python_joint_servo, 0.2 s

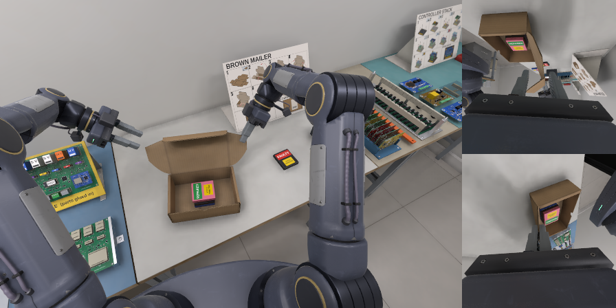R joints -3 52 -13 62 20 87 90, 543 -143 978, -31 51 -80, -93 3 38, 2. L joints 5 43 -17 68 37 85 54, 552 197 1028, -7 -75 -65, 99 -14 6, 38. Torso joints 538. Base. Head -10 52. Camera 48 -13 1544, 61 -11 -79, -17 -98 0
right.servo_j([-0.061, 0.909, -0.225, 1.085, 0.343, 1.515, 1.570])
right.gripper.move(0.002)
left.servo_j([0.080, 0.757, -0.289, 1.195, 0.653, 1.492, 0.949])
left.gripper.move(0.038)
torso.move(0.538)
base.move(0.000, 0.000, 0.000)
head.move(-0.175, 0.906)

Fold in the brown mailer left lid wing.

right.servo_j([-0.061, 0.910, -0.225, 1.084, 0.343, 1.518, 1.571])
right.gripper.move(0.000)
left.servo_j([-0.022, 0.827, -0.384, 1.047, 0.536, 1.598, 1.271])
base.move(0.000, 0.000, -0.001)
head.move(-0.177, 0.907)
